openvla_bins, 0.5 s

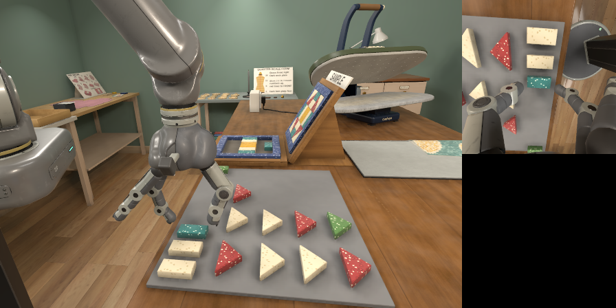R -75 112 505, 4 93 36, -99 -1 14, 60, tips 0 -43 176, 30 124 157, 0 41 178, -30 125 157. Base. Camera 340, -4 -93 -36

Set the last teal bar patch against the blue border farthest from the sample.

128 140 133 128 127 130 102 128 128 128 128 128 128 128 128 128 128 128 128 128 128 128
